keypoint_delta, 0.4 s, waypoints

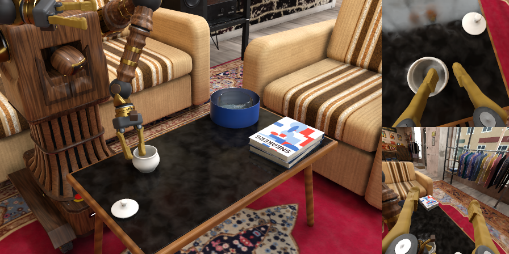R -268 241 981, 100 7 -1, -2 14 -99, 100. L -194 691 1017, 20 85 -49, -76 -18 -63, 32. Camera 1189, -1 51 86, 100 2 0

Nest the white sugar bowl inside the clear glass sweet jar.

R500500500 L498520497500500499500500499
